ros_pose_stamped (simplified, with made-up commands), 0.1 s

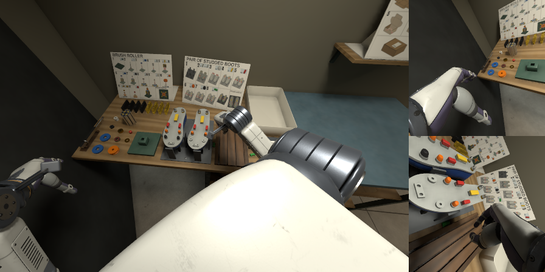R 370 -382 143, -4 -25 -97, 98 -19 0, 6, tips 16 31 124, 16 61 124, 6 43 73, -10 41 65, -21 39 59. L 496 197 253, 18 -9 -98, -98 -8 -18, 96, tips 15 12 123, 21 -106 124, 4 -106 125, -13 -107 122, -28 -104 102. Base. Head -40 54. Camera 106 -46 672, 45 -37 -81, -64 -77 0
right_pose: {position: {x: 0.3704, y: -0.3821, z: 0.1433}, orientation: {x: 0.764, y: 0.632, z: -0.097, w: 0.083}}
right_gripper: {position: 0.0059}
right_thumb: {thumb_x: 0.0157, thumb_y: 0.0315, thumb_z: 0.1235}
right_index: {index_x: 0.0159, index_y: 0.0613, index_z: 0.1244}
right_middle: {middle_x: 0.0064, middle_y: 0.0434, middle_z: 0.0735}
right_ring: {ring_x: -0.0101, ring_y: 0.0405, ring_z: 0.0652}
right_little: {little_x: -0.0215, little_y: 0.0394, little_z: 0.0590}
left_pose: {position: {x: 0.4963, y: 0.1974, z: 0.2531}, orientation: {x: -0.729, y: 0.676, z: -0.100, w: 0.028}}
left_gripper: {position: 0.0960}
left_thumb: {thumb_x: 0.0151, thumb_y: 0.0120, thumb_z: 0.1231}
left_index: {index_x: 0.0211, index_y: -0.1057, index_z: 0.1242}
left_middle: {middle_x: 0.0040, middle_y: -0.1062, middle_z: 0.1253}
left_ring: {ring_x: -0.0125, ring_y: -0.1069, ring_z: 0.1215}
left_little: {little_x: -0.0281, little_y: -0.1044, little_z: 0.1022}
base: {forward: 0.0000, left: 0.0000, turn_left: 0.000}
head: {pan: -0.689, tilt: 0.948}

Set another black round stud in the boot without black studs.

right_pose: {position: {x: 0.3343, y: -0.4373, z: 0.1196}, orientation: {x: 0.833, y: 0.528, z: -0.138, w: 0.089}}
right_gripper: {position: 0.0132}
right_thumb: {thumb_x: 0.0152, thumb_y: 0.0265, thumb_z: 0.1249}
right_index: {index_x: 0.0147, index_y: 0.0664, index_z: 0.1257}
right_middle: {middle_x: 0.0063, middle_y: 0.0435, middle_z: 0.0746}
right_ring: {ring_x: -0.0102, ring_y: 0.0397, ring_z: 0.0656}
right_little: {little_x: -0.0215, little_y: 0.0394, little_z: 0.0600}
left_pose: {position: {x: 0.4967, y: 0.1975, z: 0.2529}, orientation: {x: -0.730, y: 0.676, z: -0.100, w: 0.028}}
base: {forward: -0.0001, left: 0.0000, turn_left: 0.000}
